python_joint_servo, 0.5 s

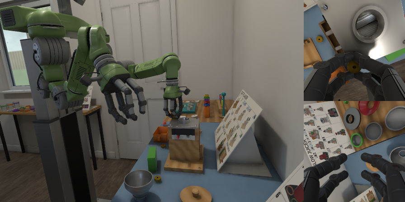R joints 28 -26 93 67 138 121 -42, 513 -429 329, 52 -28 -81, -72 38 -59, 24, tips 18 -20 146, 18 20 147, -18 20 146, -18 -20 147. L joints -23 14 83 2 137 124 -137, 552 -4 193, 0 0 -100, -46 -89 0, 0, tips 19 3 145, 18 -6 146, -18 -5 145, -18 4 145. Torso joints 748. Base. Camera 699 -873 466, -27 94 -21, 96 26 -8
right.servo_j([0.492, -0.449, 1.615, 1.169, 2.417, 2.111, -0.731])
right.gripper.move(0.024)
right.move_thumb(0.018, -0.020, 0.146)
right.move_index(0.018, 0.020, 0.147)
right.move_middle(-0.018, 0.020, 0.146)
right.move_ring(-0.018, -0.020, 0.147)
left.servo_j([-0.407, 0.250, 1.451, 0.042, 2.383, 2.166, -2.396])
left.gripper.move(0.000)
left.move_thumb(0.019, 0.003, 0.145)
left.move_index(0.018, -0.006, 0.146)
left.move_middle(-0.018, -0.005, 0.145)
left.move_ring(-0.018, 0.004, 0.145)
torso.move(0.748)
base.move(0.000, 0.000, 0.000)

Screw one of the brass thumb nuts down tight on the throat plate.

right.move_thumb(0.019, -0.020, 0.147)
right.move_middle(-0.018, 0.020, 0.147)
left.servo_j([-0.404, 0.244, 1.430, 0.087, 2.373, 2.192, -2.336])
left.gripper.move(0.034)
left.move_thumb(0.018, 0.025, 0.147)
left.move_index(0.018, -0.026, 0.147)
left.move_middle(-0.018, -0.026, 0.147)
left.move_ring(-0.018, 0.026, 0.147)
